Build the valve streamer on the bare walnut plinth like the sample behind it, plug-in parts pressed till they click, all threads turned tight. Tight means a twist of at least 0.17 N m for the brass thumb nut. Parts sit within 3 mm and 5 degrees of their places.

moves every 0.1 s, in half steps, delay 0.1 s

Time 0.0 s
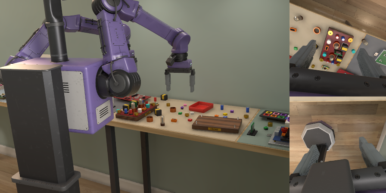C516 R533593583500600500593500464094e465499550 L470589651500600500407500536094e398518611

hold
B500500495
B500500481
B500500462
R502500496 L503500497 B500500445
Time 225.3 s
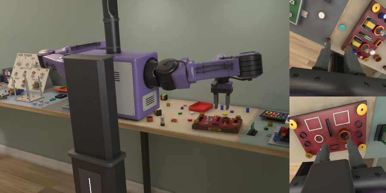C516 R581626619500600500591500458042e590556538 L448608690500600500597500477032e367564672

R357504566
R354510564502506501500
R351512561502506501500e485460628
R351514558502506501500e476466633
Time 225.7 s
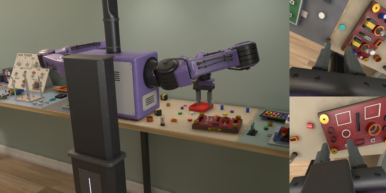C516 R560626629501600500590499456042e590549556 L448609690500600500597500477032e367563672

R349514557500506503500e466470635
R348514556500506503500e455470636
R347514553500506503500e443476637
R347514553502506501500e432480636
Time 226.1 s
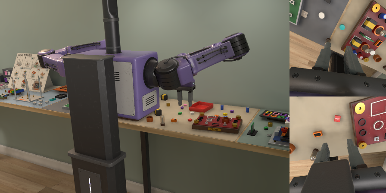C516 R538628637501600500588499453042e584544576 L448609690500600500597500477032e367564672

R347516550502506501500e423488631
R347518550502506501500e414496626
R351526548e406506620
R358536546503504503500e405516608
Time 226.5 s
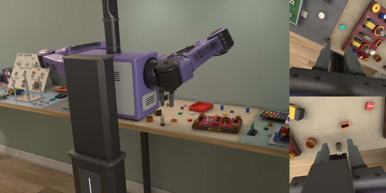C516 R516630645501600499587499450042e571542596 L448609690500600500597500477032e367564672

R387550536503504503500e420524587
R423558524e443534562
R460550514
hold
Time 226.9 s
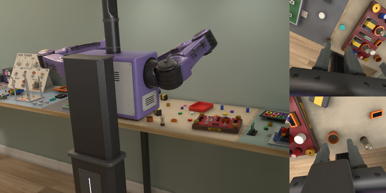C516 R499637650501600500586499448042e561546608 L448609690500600500597500477032e367564672

hold
hold
hold
hold
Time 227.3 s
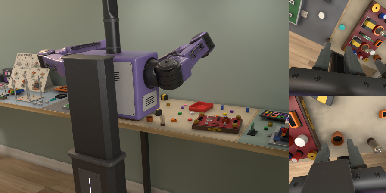C516 R498640651500600501586500448042e560548608 L448609690500600500597500477032e367564672

R500522500499500502508
R500544500
R500560500
R499558502e492538516
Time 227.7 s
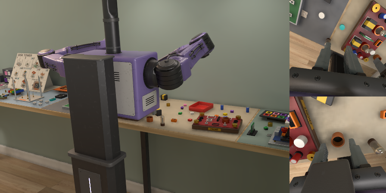C516 R498643651500600500586500448050e560550609 L448609690500600500597500477032e367564672

R500542500
hold
R500510500500500500500
hold
